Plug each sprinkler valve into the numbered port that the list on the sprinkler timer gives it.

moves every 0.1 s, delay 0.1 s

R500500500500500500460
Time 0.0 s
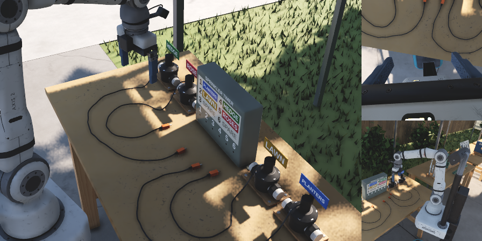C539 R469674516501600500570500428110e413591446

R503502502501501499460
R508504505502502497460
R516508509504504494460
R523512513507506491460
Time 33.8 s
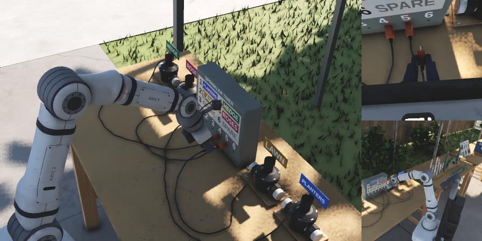C539 R520746522537591519545500411013e433650459

R478500552500498499500
R478501552
R483503548
R489507542501499500500
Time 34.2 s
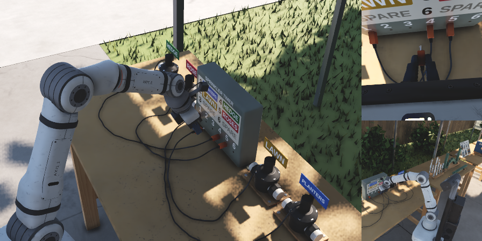C539 R512745540538590519546499411013e433653468

R500514531
R508518522
R512517513
R510513507
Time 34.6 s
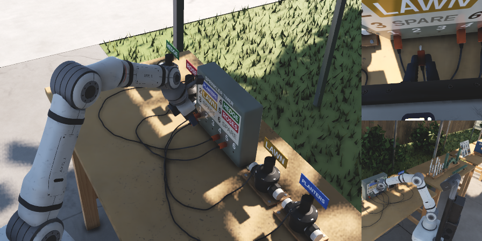C539 R510750556538590520547500412013e437658478

R506507502
hold
hold
hold
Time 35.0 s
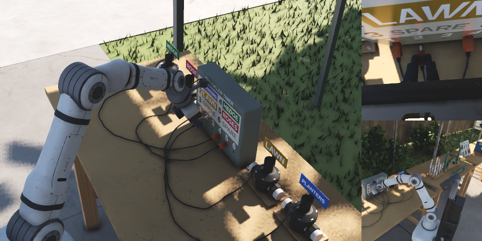C539 R513753558538590520547500412013e439661480

hold
R500500500
R501500501
R503500502500500501500
R504500503
R505500503
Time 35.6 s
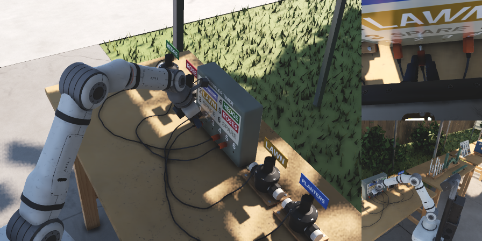C539 R514753559537591520547501412013e440661481

R505500502
R505500502
R504500502
R505500502499500500500
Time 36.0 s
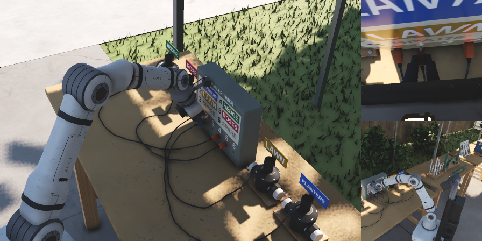C539 R515753560537591520547501412013e441662482

R506500503
R507501503
R507501504
R508501504
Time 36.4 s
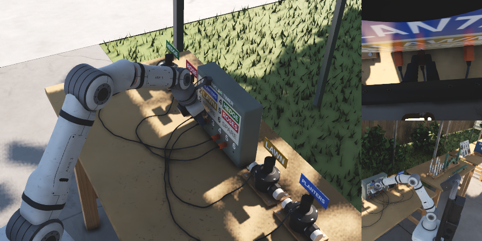C539 R517753561536591519547500412013e442663483

R508501504
R510501505
R511501506
R502502501500500500500
